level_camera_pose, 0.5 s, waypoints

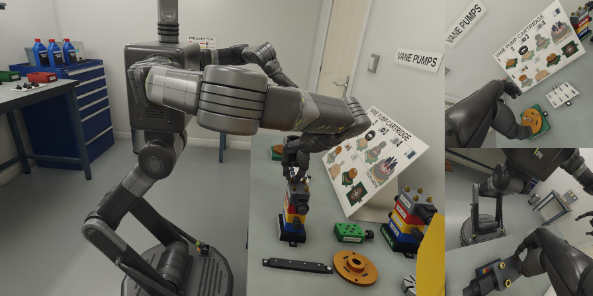R 203 361 617, 0 100 0, -55 0 83, 2, tips 12 35 124, 16 59 126, 7 45 62, -10 43 56, -22 42 51. L 265 283 1035, 0 100 0, -99 0 11, 72, tips 15 -3 125, 23 -90 126, 6 -91 126, -10 -40 66, -22 -39 59. Base. Camera 530, 2 41 91, 100 -4 0
R551590404500600500445500583002t500500500i500500500m500500500r500500500l500500500 L566571509500600500401500511072t500500500i500500500m500500500r500500500l500500500 B500500500

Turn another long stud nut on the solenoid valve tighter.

R553586400500600500422500563009t503495500i498504500m499499509r500499506l501498506 L566571509500600500401500511073t500501500
